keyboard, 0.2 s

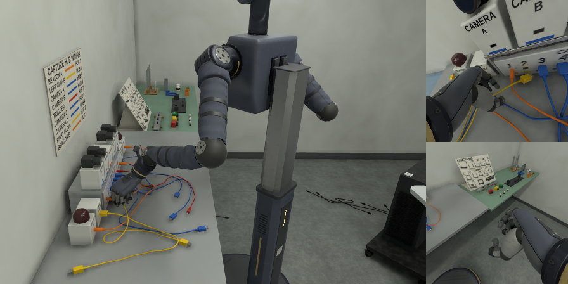R 246 535 1744, -46 85 -25, -48 0 88, 17, tips 17 24 106, 17 69 108, 6 43 74, -10 40 66, -21 39 60. L -307 734 1084, -8 99 12, 85 0 53, 11, tips 15 -29 124, 15 -65 125, 7 -44 74, -10 -40 66, -21 -39 60. Base. Camera 776, 2 40 92, 100 -5 0

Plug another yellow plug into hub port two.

L> x1 thumb 0 -2 0 index 1 2 1
